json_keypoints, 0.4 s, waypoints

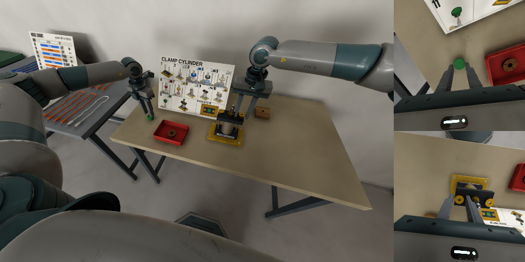R 601 -55 164, 0 0 -100, 4 100 0, 36. L 595 438 54, -1 -1 -100, -23 -97 1, 35. Base. Head 16 51. Camera 129 23 588, 60 17 -78, 27 -96 0
{"right": {"points": [601.6, -54.4, 284.2, 599.9, -82.6, 164.2, 602.2, -26.6, 164.1]}, "left": {"points": [595.6, 439.0, 174.2, 588.5, 411.2, 54.4, 601.3, 465.2, 54.0]}, "base": [0.0, 0.0, 0.000], "head": [0.273, 0.891]}

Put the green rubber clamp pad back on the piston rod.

{"right": {"points": [602.0, -53.1, 283.7, 623.7, -71.3, 163.8, 579.6, -36.6, 163.7]}, "left": {"points": [595.7, 438.8, 174.2, 588.6, 411.1, 54.4, 601.4, 465.1, 54.0]}, "head": [0.272, 0.891]}
